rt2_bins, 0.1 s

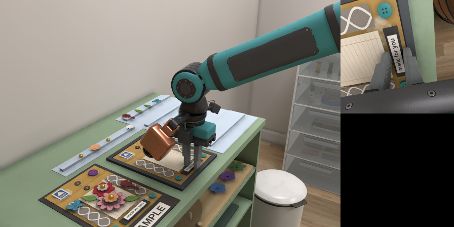R 531 -18 13, 0 0 -100, -98 19 0, 19. Camera 290 671 494, 36 -83 -42, -92 -39 -2

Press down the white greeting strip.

0 128 128 128 128 128 128 191
